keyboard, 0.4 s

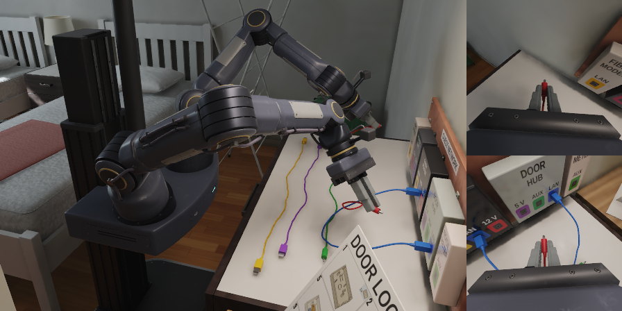R 311 492 742, 45 74 -50, -74 0 -67, 11. L 448 467 1169, 72 67 17, 23 0 -97, 10. Base. Camera 610, 0 44 90, 100 0 0

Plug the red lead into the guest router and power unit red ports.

R> d12 r25 w21 q16 x11 L> a14 r9 s57 e17 x10
